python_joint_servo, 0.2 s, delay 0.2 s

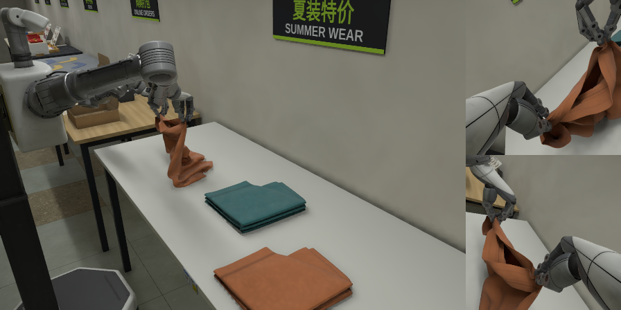R joints 97 73 -112 132 31 -38 85, 591 -154 1062, 11 6 -99, 87 48 12, 0, tips 17 44 135, 26 54 136, 7 56 135, -11 49 129. L joints 48 41 -51 129 29 -89 62, 594 80 1021, 11 -3 -99, -95 30 -11, 0, tips 17 -41 135, 26 -56 136, 6 -56 135, -11 -51 132. Torso joints 766. Base. Camera -158 -1598 1587, 52 75 -40, 81 -58 -4
right.servo_j([1.692, 1.270, -1.959, 2.306, 0.549, -0.662, 1.478])
right.gripper.move(0.000)
right.move_thumb(0.017, 0.044, 0.135)
right.move_index(0.026, 0.054, 0.136)
right.move_middle(0.007, 0.056, 0.135)
right.move_ring(-0.011, 0.049, 0.129)
left.servo_j([0.830, 0.716, -0.899, 2.256, 0.501, -1.553, 1.074])
left.gripper.move(0.000)
left.move_thumb(0.017, -0.041, 0.135)
left.move_index(0.026, -0.056, 0.136)
left.move_middle(0.006, -0.056, 0.135)
left.move_ring(-0.011, -0.051, 0.132)
torso.move(0.766)
base.move(0.000, 0.000, 0.000)

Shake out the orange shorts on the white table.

right.servo_j([1.818, 1.286, -1.973, 2.286, 0.686, -0.607, 1.402])
right.move_thumb(0.022, 0.081, 0.115)
right.move_index(0.019, 0.031, 0.125)
right.move_middle(0.005, 0.046, 0.130)
left.servo_j([0.893, 0.775, -0.806, 2.283, 0.606, -1.603, 1.071])
left.move_thumb(0.022, -0.079, 0.115)
left.move_index(0.019, -0.033, 0.125)
left.move_middle(0.005, -0.045, 0.130)
left.move_ring(-0.011, -0.052, 0.132)
torso.move(0.768)
